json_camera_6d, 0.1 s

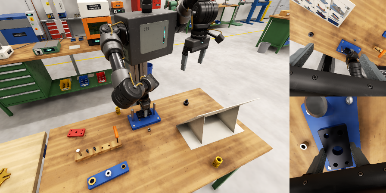R -7 111 946, 1 77 64, -37 -59 71, 55. L 226 -155 633, 1 76 65, -82 38 -43, 110. Base. Camera 1624, -1 -76 -64
{"right": {"position": [-0.007, 0.111, 0.946], "rotation": [-0.927, 0.248, -0.280, -0.374, -0.593, 0.714], "gripper": 0.055}, "left": {"position": [0.226, -0.155, 0.633], "rotation": [0.569, 0.525, -0.633, -0.822, 0.376, -0.427], "gripper": 0.110}, "base": [0.000, 0.000, 0.000]}

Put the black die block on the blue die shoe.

{"right": {"position": [-0.006, 0.122, 0.955], "rotation": [-0.927, 0.248, -0.279, -0.374, -0.591, 0.715], "gripper": 0.046}, "left": {"position": [0.226, -0.155, 0.634], "rotation": [0.569, 0.524, -0.634, -0.822, 0.376, -0.427], "gripper": 0.110}, "base": [0.000, 0.000, 0.000]}
